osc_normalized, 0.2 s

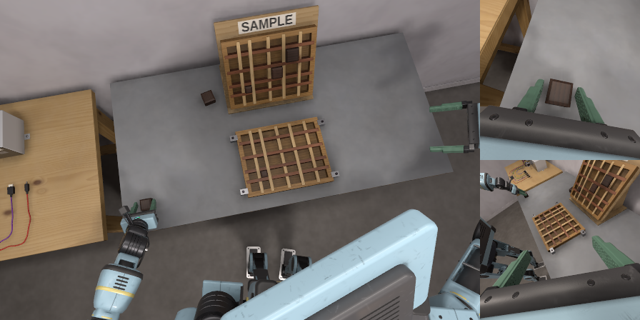R 531 -314 350, 5 82 -58, 100 -9 -3, 110. L 280 572 37, 64 16 -75, 24 -97 0, 57. Base. Camera 231 212 1113, 22 2 -98, 7 -100 0

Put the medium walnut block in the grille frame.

[0.000, 0.000, 0.000, 0.000, 0.000, 0.000, -1.00, 0.000, 0.000, 0.000, 0.000, 0.000, 0.000, 0.64, 0.000, 0.000, 0.000]
